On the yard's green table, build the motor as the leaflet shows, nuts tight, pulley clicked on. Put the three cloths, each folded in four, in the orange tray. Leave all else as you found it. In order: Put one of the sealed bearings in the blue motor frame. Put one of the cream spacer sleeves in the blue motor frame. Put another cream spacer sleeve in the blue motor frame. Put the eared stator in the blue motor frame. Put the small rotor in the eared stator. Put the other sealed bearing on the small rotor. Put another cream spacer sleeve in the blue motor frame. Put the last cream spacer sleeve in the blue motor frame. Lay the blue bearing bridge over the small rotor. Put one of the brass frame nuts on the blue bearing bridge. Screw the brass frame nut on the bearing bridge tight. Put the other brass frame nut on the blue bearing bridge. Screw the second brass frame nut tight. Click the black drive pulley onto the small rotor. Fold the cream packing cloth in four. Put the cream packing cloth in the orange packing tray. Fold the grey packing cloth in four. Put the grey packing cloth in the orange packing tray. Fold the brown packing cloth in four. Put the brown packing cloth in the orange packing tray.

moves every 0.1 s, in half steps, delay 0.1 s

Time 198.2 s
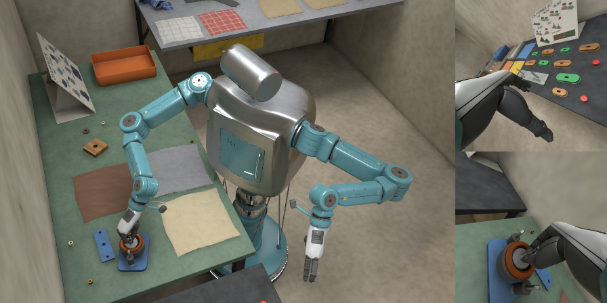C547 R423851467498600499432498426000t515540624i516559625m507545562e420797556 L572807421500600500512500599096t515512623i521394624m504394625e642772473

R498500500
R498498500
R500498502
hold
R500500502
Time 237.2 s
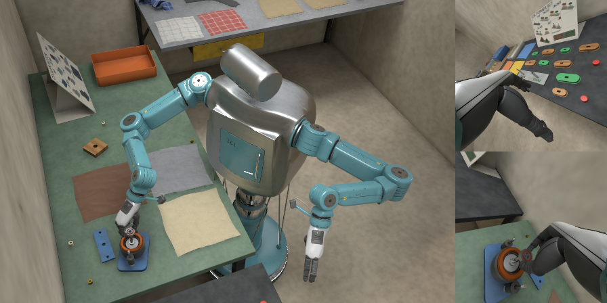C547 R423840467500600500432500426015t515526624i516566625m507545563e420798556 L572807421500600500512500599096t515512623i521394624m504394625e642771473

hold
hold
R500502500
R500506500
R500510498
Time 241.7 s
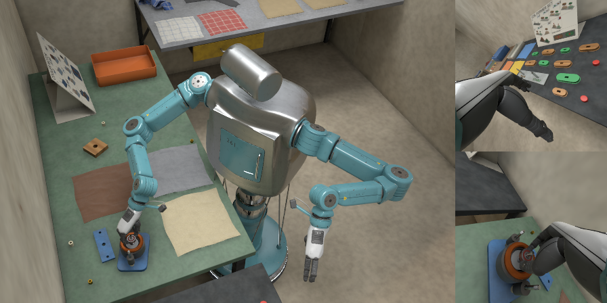C547 R423850467500600499432499426015t515526624i516566625m507545563e422803557 L572807421500600500512500599096t515512623i521394624m504394625e642771473

R500502498
R501500496
R498498498
R498502498
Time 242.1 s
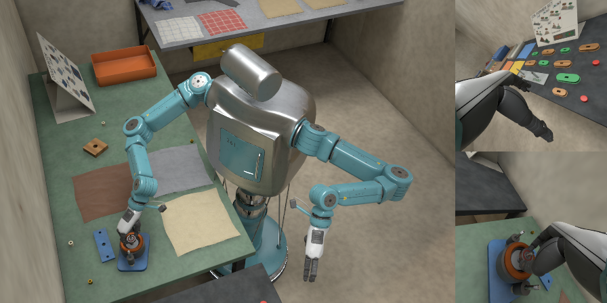C547 R423850466500600500432499426014t516526624i515567625m507545563e422803557 L572807422500600500512500599096t515512623i521394624m504394625e642771473

R498504498
R498506500
R500506500
R500506500t501515496
R498508502
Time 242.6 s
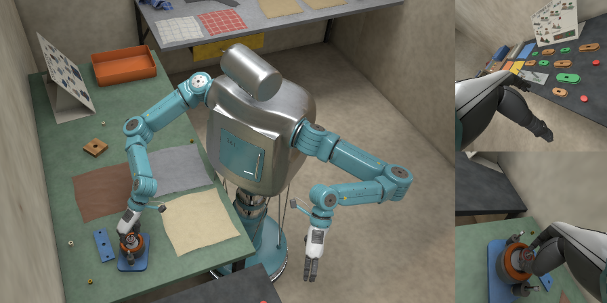C547 R423851466500600499432499426014t516526624i515567625m507545563e423803556 L572807422500600500512500599096t515512623i521394624m504394625e642771473

hold
R498510502
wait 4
R500510502
R500512502502500498500t500515496i503485496
R498510502
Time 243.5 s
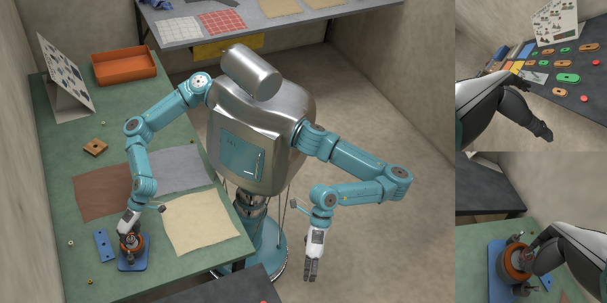C547 R423851466500600499432499426014t516526624i515567625m507545563e423803557 L572807422500600500512500599096t515512623i521394624m504394625e642771473

R500506502
hold
hold
R500508502
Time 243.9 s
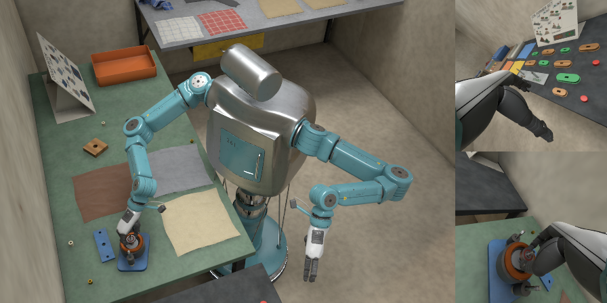C547 R423851466500600500433500426014t515527624i516567625m507545563e423803557 L572807421500600500512500599096t515512623i521394624m504394625e642771473

R500510502
hold
R500508500
R500506500
hold
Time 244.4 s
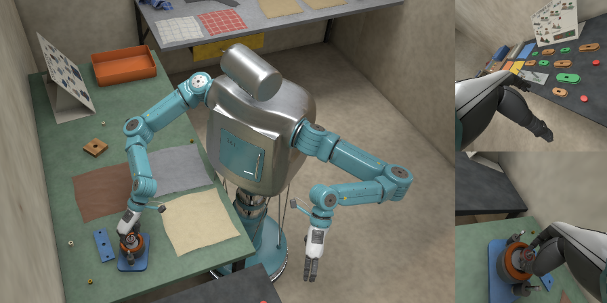C547 R423851466500600500432500426014t515527624i516567625m507545563e423803556 L572807422500600500512500599096t515512623i521394624m504394625e642771473

R500508502
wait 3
R498506500
hold
R498506502t503515497
hold
R498508502
R498510500
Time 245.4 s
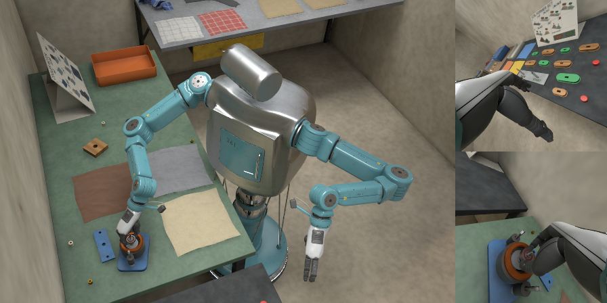C547 R422851466500600500433500426014t515526624i516567625m507545563e423803557 L572807422500600500512500599096t515512623i521394624m504394625e642771473

hold
R497506504
hold
hold
R500508502
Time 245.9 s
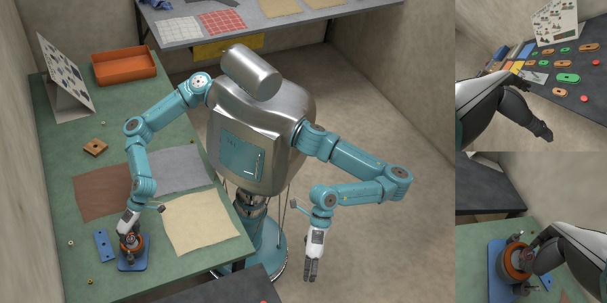C547 R422851466500600500433500426015t516526624i516566625m507545563e423803557 L572807421500600500512500599096t515512623i521394624m504394625e642771473

hold
R498510502
R500508502
R502506502
R500506502
R500508502
hold
R500510502
hold
R502508502
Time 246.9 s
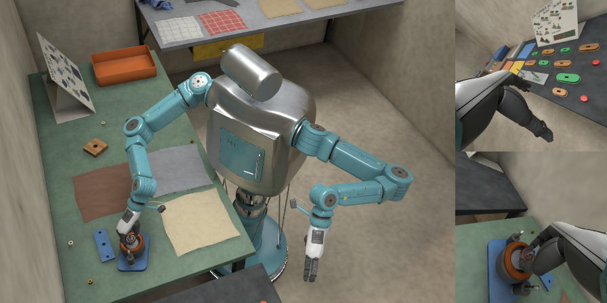C547 R422851466500600500432500426014t516526624i516566625m507545563e423803557 L572807422500600500512500599096t515512623i521394624m504394625e642771473

R502506502
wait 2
R500508502
R500510502
R502510500
R502506498
R500506500
hold
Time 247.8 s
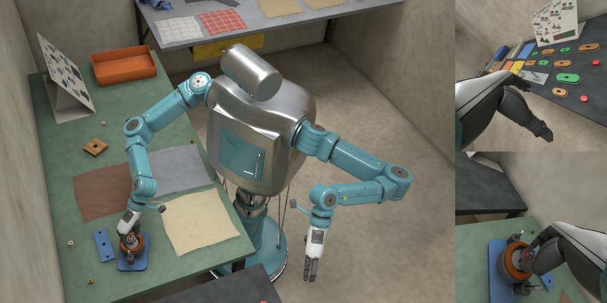C547 R423851466500600500432500426014t516526624i516566625m507545563e423803557 L572807422500600500512500599096t515512623i521394624m504394625e642771473

R500508502
hold
R500510502
R500508500
R500506498
hold
R500508500
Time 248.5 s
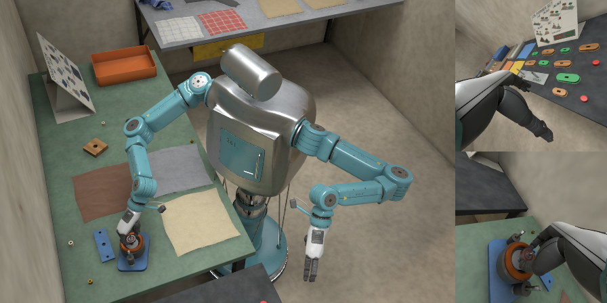C547 R423851466500600500432500426014t516526624i516566625m507545563e423803556 L572807422500600500512500599096t515512623i521394624m504394625e642771473

R500508502
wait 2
R498506498
R498504500
R500506502
hold
R500508502
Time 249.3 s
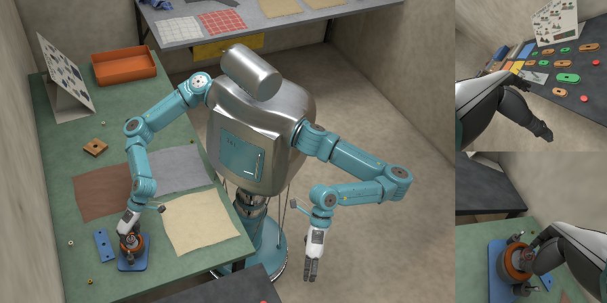C547 R423851466500600500432500426014t516526624i516566625m507545563e423803556 L572807422500600500512500599096t515512623i521394624m504394625e642771473

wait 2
R496506499
R498506502
hold
R500508502
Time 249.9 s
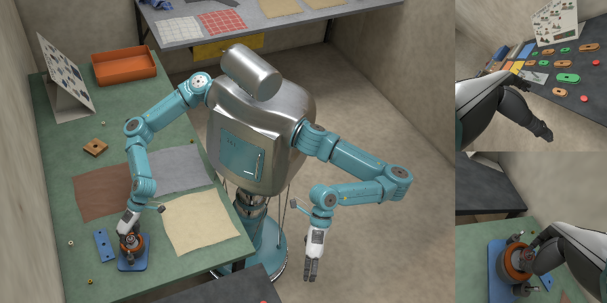C547 R422851466500600500433500426015t516526624i516566625m507545563e423803557 L572807422500600500512500599096t515512623i521394624m504394625e642771473

R500510502
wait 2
R497506504
hold
R500508502
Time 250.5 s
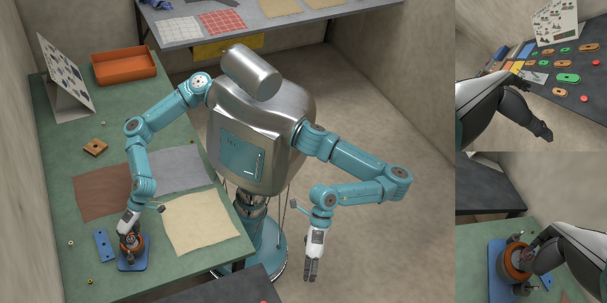C547 R422851466500600500433500426015t516526624i516566625m507545563e423804557 L572807421500600500512500599096t515512623i521394624m504394625e642771473

hold
R500510502
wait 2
R500506502
hold
R502508502
R502510502
hold
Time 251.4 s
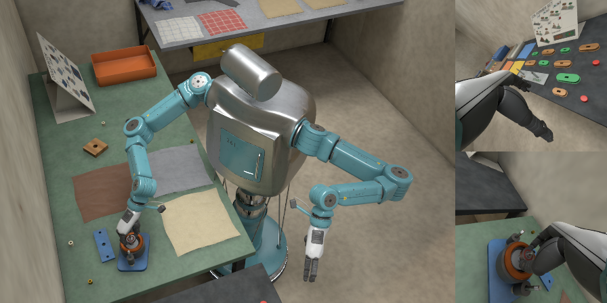C547 R422851466500600500432500426014t516526624i516566625m507545563e423804557 L572807422500600500512500599096t515512623i521394624m504394625e642771473

R500510502
R502508502
R502506500
hold
R500508500
R500510500
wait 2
R500508500
R500506500
R500508500
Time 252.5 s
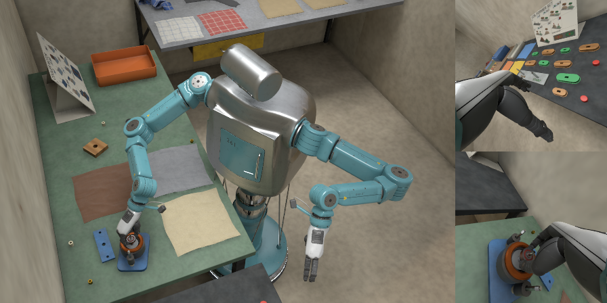C547 R423851466500600500432500426014t516526624i516566625m507545563e423804557 L572807422500600500512500599096t515512623i521394624m504394625e642771473

hold
R500508502
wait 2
R498504500
R500506500
R500504500
R500502502
R498504500
R498502500
R500500500i501486496
